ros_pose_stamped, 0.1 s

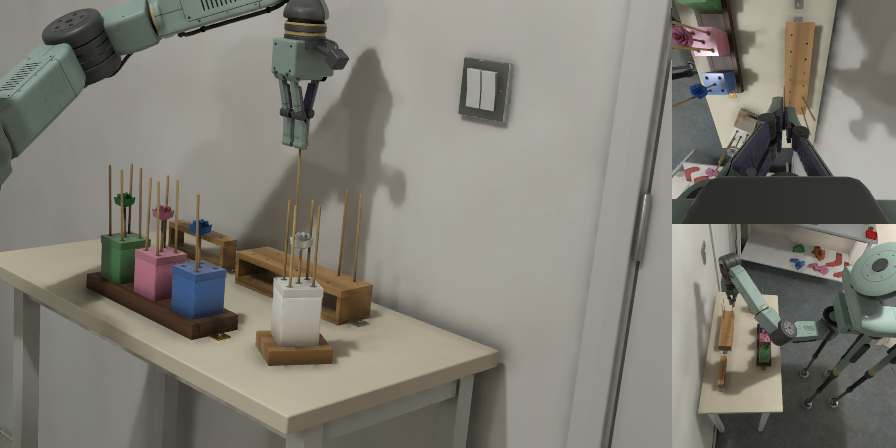R 746 -84 273, 1 0 -100, 100 2 1, 2. Base. Camera -317 -1263 520, 68 69 -23, 72 -68 8
pose: {position: {x: 0.7463, y: -0.0836, z: 0.2729}, orientation: {x: 0.701, y: 0.713, z: 0.005, w: 0.004}}
gripper: {position: 0.0025}
base: {forward: 0.0000, left: 0.0000, turn_left: 0.000}

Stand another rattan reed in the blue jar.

pose: {position: {x: 0.6939, y: -0.0727, z: 0.2879}, orientation: {x: 0.701, y: 0.714, z: 0.000, w: 0.000}}
gripper: {position: 0.0000}
base: {forward: -0.0002, left: 0.0001, turn_left: 0.000}
